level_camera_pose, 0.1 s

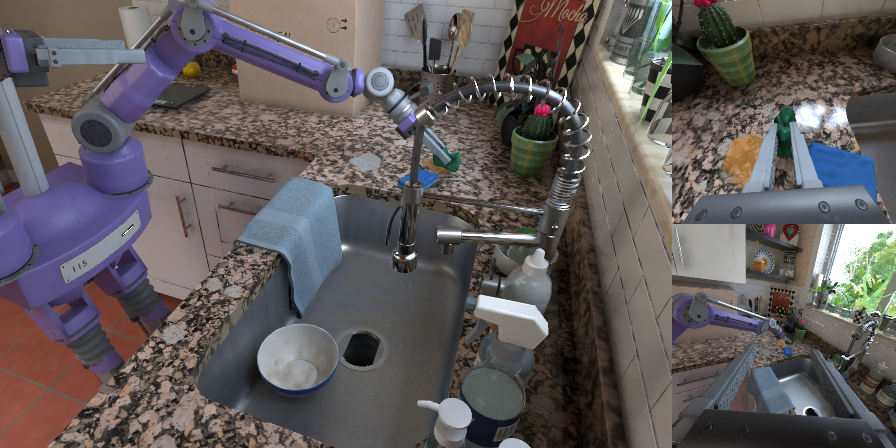R -290 154 631, 78 15 60, 61 -6 -79, 80. L 268 478 966, 71 64 -29, -37 -1 -93, 16. Camera 722, 0 57 82, 100 0 0
R428539408578515560561494421080 L567619492571564471463499407016

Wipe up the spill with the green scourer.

R428539408578515560561495421080 L567619491571564471463499407010
